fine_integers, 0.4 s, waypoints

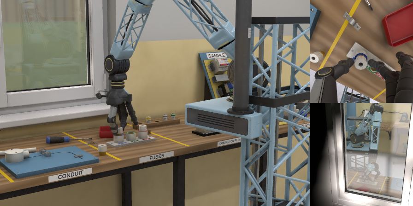R 540 260 74, -1 0 -100, 42 -91 0, 41, tips 0 -34 175, 30 103 171, 0 30 178, -30 112 167. Camera -1004 1473 547, 72 -67 -18, -68 -73 0
53976,25971,7425,30668,6781,-130,4072,0,-3399,17518,3034,10346,17117,0,3003,17755,-3034,11228,16733

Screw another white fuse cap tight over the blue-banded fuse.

53906,26120,8430,27246,15766,-121,4131,0,-3398,17618,3034,12268,15851,0,3027,17749,-3034,12460,15689
